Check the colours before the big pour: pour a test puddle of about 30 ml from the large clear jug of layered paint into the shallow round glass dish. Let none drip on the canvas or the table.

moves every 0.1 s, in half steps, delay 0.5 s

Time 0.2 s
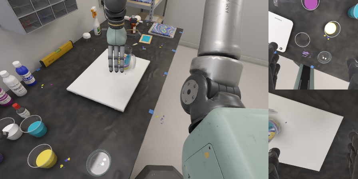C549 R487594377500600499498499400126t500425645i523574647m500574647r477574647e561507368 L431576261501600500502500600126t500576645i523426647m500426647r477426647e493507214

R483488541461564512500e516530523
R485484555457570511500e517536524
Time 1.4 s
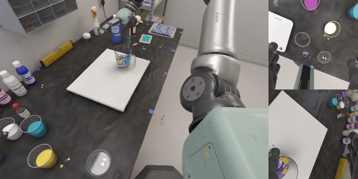C549 R483587412448569450419441502126t500425645i523574647m500574647r477574647e571527381 L431576261501600500502500600126t500576645i523426647m500426647r477426647e493507213

R566510551456530486500e490544515
R560510537462524486500e490540513
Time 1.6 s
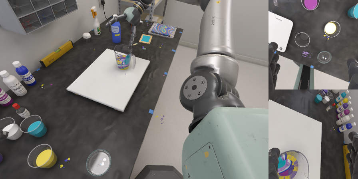C549 R488587423438559448422447533126t500425645i523574647m500574647r477574647e572533383 L431576261501600500502500600126t500576645i523426647m500426647r477426647e493507213

R553508528468520487500e490534511
R548504520475516488500e487526509
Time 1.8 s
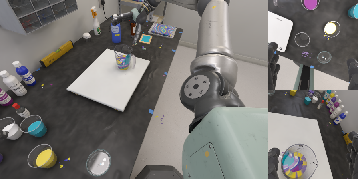C549 R495588432432551448427459556126t500425645i523574647m500574647r477574647e572538385 L431576261501600500502500600126t500576645i523426647m500426647r477426647e493507213

R538504514480512491500e488524507
R527502508486508493500e490522506
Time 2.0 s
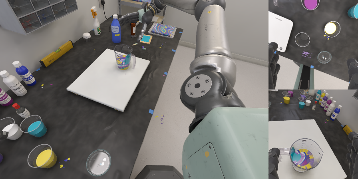C549 R504589439428545447434478572126t500425645i523574647m500574647r477574647e572543386 L431576261501600500502500600126t500576645i523426647m500426647r477426647e493507213

R514500502491504496500e491516505
R508498497e494508504
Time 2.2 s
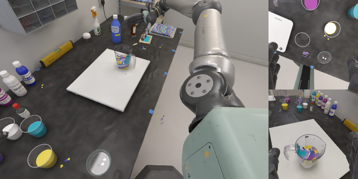C549 R508590442426542447438487577126t500425645i523574647m500574647r477574647e571546387 L431576261501600500502500600126t500576645i523426647m500426647r477426647e493507213

Re495504502
hold
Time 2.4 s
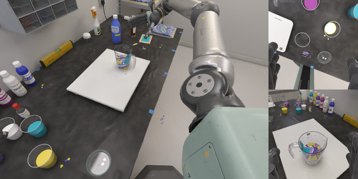C549 R512591444425541448441495581126t500425645i523574647m500574647r477574647e571548388 L431576261501600500502500600126t500576645i523426647m500426647r477426647e493507213

hold
hold
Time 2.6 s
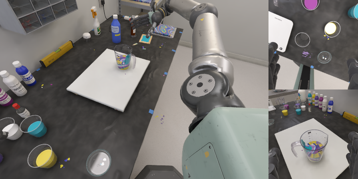C549 R514591444425541447442500582126t500425645i523574647m500574647r477574647e570550388 L431576261501600500502500600126t500576645i523426647m500426647r477426647e493507214

hold
R503496495
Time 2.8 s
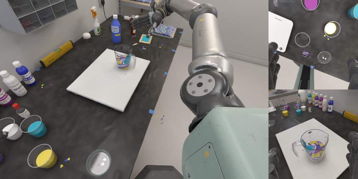C549 R514591444425541447442500582126t500425645i523574647m500574647r477574647e571550388 L431576261501600500502500600126t500576645i523426647m500426647r477426647e493507214

hold
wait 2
R500504496
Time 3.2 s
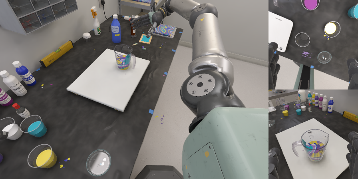C549 R514591444425541447442500582126t500425645i523574647m500574647r477574647e571549388 L431576261501600500502500600126t500576645i523426647m500426647r477426647e493507213

R500512496
R496522494
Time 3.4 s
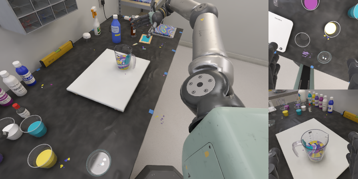C549 R514591444425541447442500582126t500425645i523574647m500574647r477574647e571549388 L431576261501600500502500600126t500576645i523426647m500426647r477426647e493507213

R494534493
R491550491
R490558493
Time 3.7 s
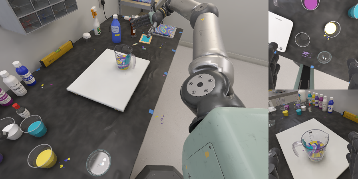C549 R514591444425541447442500582126t500425645i523574647m500574647r477574647e571549388 L431576261501600500502500600126t500576645i523426647m500426647r477426647e493507213

R490554493
R492542494
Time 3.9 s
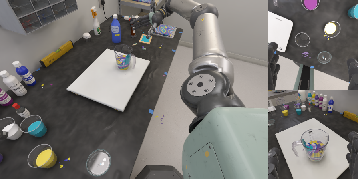C549 R514593444425541447442500582126t500425645i523574647m500574647r477574647e571550388 L431576261501600500502500600126t500576645i523426647m500426647r477426647e493507213

R496528494
R500514496
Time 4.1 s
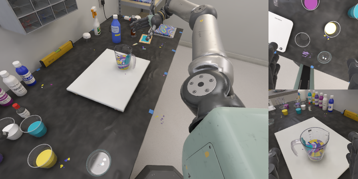C549 R513597443425540447442500582126t500425645i523574647m500574647r477574647e570553389 L431576261501600500502500600126t500576645i523426647m500426647r477426647e493507213

R500504496
hold
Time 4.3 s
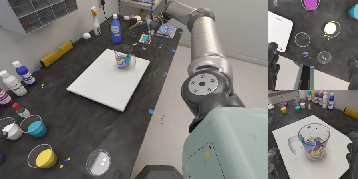C549 R511605443425540447442500582126t500425645i523574647m500574647r477574647e569556390 L431576261501600500502500600126t500576645i523426647m500426647r477426647e493507213

R502498496
hold
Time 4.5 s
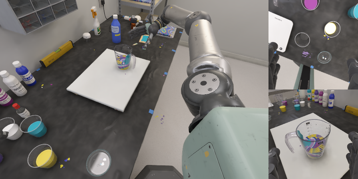C549 R510608443425540447442500582126t500425645i523574647m500574647r477574647e568558390 L431576261501600500502500600126t500576645i523426647m500426647r477426647e493507213

Rt500501500i500499500m500499500r500499500
R500502496t500505500i500495500m500495500r500495500
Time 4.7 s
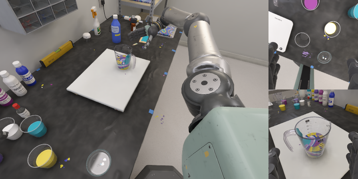C549 R510610442425540447442500582126t500425645i523574647m500574647r477574647e568558390 L431576261501600500502500600126t500576645i523426647m500426647r477426647e493507213

R495512491
R488524488t500504500i500496500m500496500r500496500
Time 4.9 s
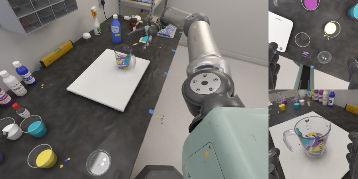C549 R510610442425541447442500582126t500425645i523574647m500574647r477574647e568558390 L431576261501600500502500600126t500576645i523426647m500426647r477426647e493507213

R481536484500502500500t500503500i500496500m500496500r500496500e499520502
R475546479t500503500e499524502
R472550476t500502501i500499500m500499500r500499500e494528504
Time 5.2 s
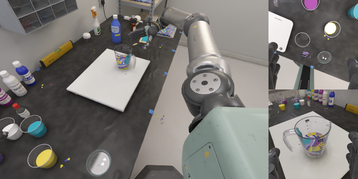C549 R510610442425541447442500582126t500426645i523572647m500572647r477572647e568559390 L431576261501600500502500600126t500576645i523426647m500426647r477426647e493507213

R468548474t500499500e490528502
R465544472t500499500e493526501
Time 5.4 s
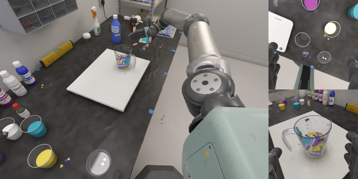C549 R509613441425541447442500582121t500430645i523569647m500569647r477569647e568560390 L431576261501600500502500600126t500576645i523426647m500426647r477426647e493507213

R465538472t500503500i500499500m500499500r500499500
R469530472t500500499i500500499m500500499r500500499
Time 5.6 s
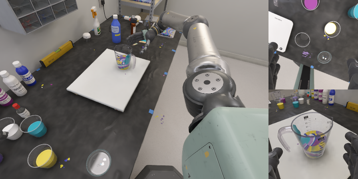C549 R505619439425540448443500582117t500431645i523566647m500566647r477566647e568562390 L431576261501600500502500600126t500576645i523426647m500426647r477426647e493507213

R472518476t500501500i500500499m500500499r500500499
R475512479t500504500i500498500m500498500r500498500
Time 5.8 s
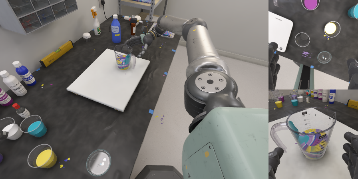C549 R502624437425540448443500582117t500431646i523566647m500566647r477566647e568565390 L431576261501600500502500600126t500576645i523426647m500426647r477426647e493507214

R478506481t500502499
R482502482t500504499i500494500m500494500r500494500
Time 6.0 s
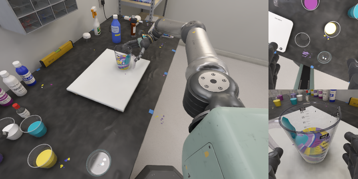C549 R498629434425540448443500582117t500431646i523566647m500566647r477566647e568567390 L431576261501600500502500600126t500576645i523426647m500426647r477426647e493507213

R488500488t500503499
R494498490t500503500i500495500m500495500r500495500
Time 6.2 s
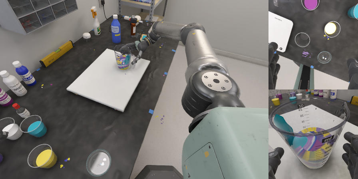C549 R494631432425540448443500582116t500432645i523566647m500566647r477566647e569569390 L431576261501600500502500600126t500576645i523426647m500426647r477426647e493507213

Rt500503500
hold
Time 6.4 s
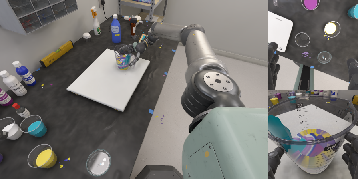C549 R491632430425540448443500582112t500435646i523565647m500565647r477565647e569570390 L431576261501600500502500600126t500576645i523426647m500426647r477426647e493507213

Rt500500501i500499500m500499500r500499500
Rt500503501i500497500m500497500r500497500
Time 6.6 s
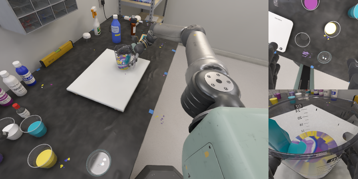C549 R490633429425541448443500582107t500436645i523561647m500561647r477561647e569570390 L431576261501600500502500600126t500576645i523426647m500426647r477426647e493507213

Rt500502500
Rt500505499i500495500m500495500r500495500
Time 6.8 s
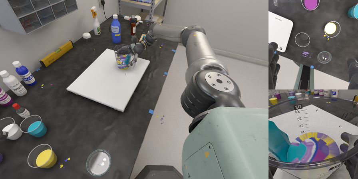C549 R489633428425541448443500582103t500438645i523559647m500559647r477559647e570570390 L431576261501600500502500600126t500576645i523426647m500426647r477426647e493507213

Rt500504499i500495500m500495500r500495500
Rt500503500i500495500m500495500r500495500
Rt500503500i500500501m500495500r500495500
Rt500498500i500501500m500495500r500495500
Rm500499500r500495500
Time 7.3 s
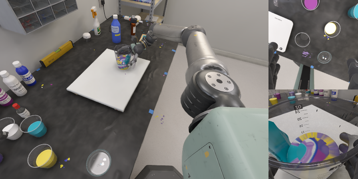C549 R489633428425541448443500582094t500442645i523555647m500554647r477554647e570570390 L431576261501600500502500600126t500576645i523426647m500426647r477426647e493507213

Rt500501500r500499500
Rt500506500i500498500m500498500
Rt500511500i500496500m500496500r500498500
Rt500510501
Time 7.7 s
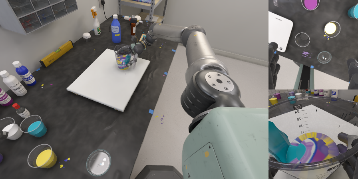C549 R489633428425541448443500582092t500442645i523555647m500552646r477551647e570570390 L431576261501600500502500600126t500576645i523426647m500426647r477426647e493507213

R501494498t500510500i500496500m500493500r500494500
R501488498t500509501
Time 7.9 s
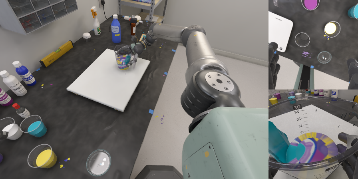C549 R489633428425541448443500582091t500443645i523554647m500552646r477550646e570570390 L431576261501600500502500600126t500576645i523426647m500426647r477426647e493507213

R502480496
R502472496
R502470496
R502472496
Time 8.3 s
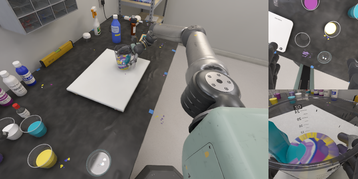C549 R489633428425541448443500582090t500444645i523554646m500552646r477550646e570570390 L431576261501600500502500600126t500576645i523426647m500426647r477426647e493507213

R504478497
R504486497
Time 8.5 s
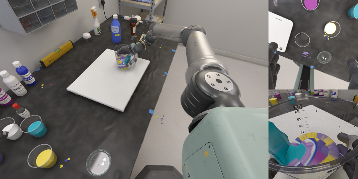C549 R489632428425541448443500582090t500444645i523553646m500551646r477550646e570569390 L431576262501600499502501600126t500576645i523426647m500426647r477426647e493507213

hold
hold
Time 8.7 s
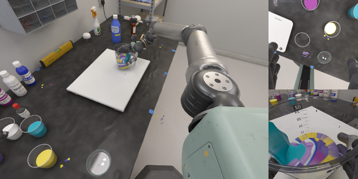C549 R489629428425541448443500582090t500444645i523553646m500551646r477550646e571568390 L431576261501600500502500600126t500576645i523426647m500426647r477426647e493507213

R503488495500498500500
R502482490
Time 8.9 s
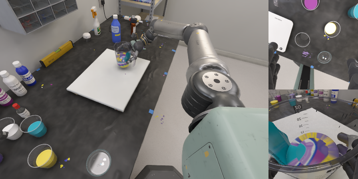C549 R489627428425541448443500582090t500444645i523553646m500551646r477550646e571567390 L431576261501600500502500600126t500576645i523426647m500426647r477426647e493507213

R503476475500494500500
R504472460500488500500
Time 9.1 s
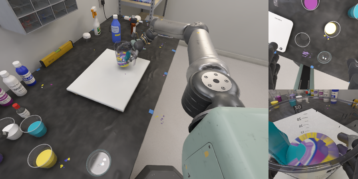C549 R489627428425541448443500582090t500444645i523553646m500551646r477550646e571567390 L431576261501600500502500600126t500576645i523426647m500426647r477426647e493507213

R505474443500482500500
R506476427500478500500
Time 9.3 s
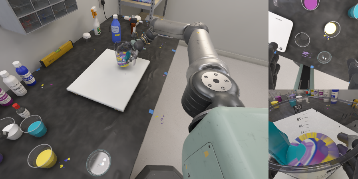C549 R489626428425541448443500582090t500444645i523553646m500551646r477550646e571566390 L431576261501600500502500600126t500576645i523426647m500426647r477426647e493507213

R506478417500474500500
R504482411500472500500
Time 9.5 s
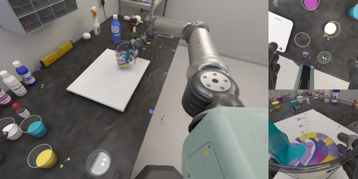C549 R489624426426541446441500581090t500444645i523553646m500551646r477550646e572565389 L431576261501600500502500600126t500576645i523426647m500426647r477426647e493507213

R505486405500472500500
R506488403500472500500
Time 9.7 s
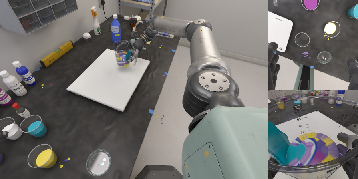C549 R490622420430541442436500577090t500444645i523553646m500551646r477550646e574563389 L431576261501600500502500600126t500576645i523426647m500426647r477426647e493507213

R507490406498472499500
R505492405498472499500
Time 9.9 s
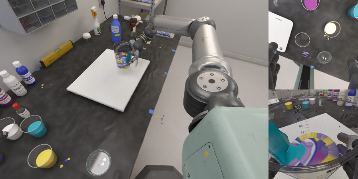C549 R490620411435541436429500571090t500444645i523553646m500551646r477550646e576560388 L431576261501600500502500600126t500576645i523426647m500426647r477426647e493507213

R505496405500472500500
R506498403500472500500
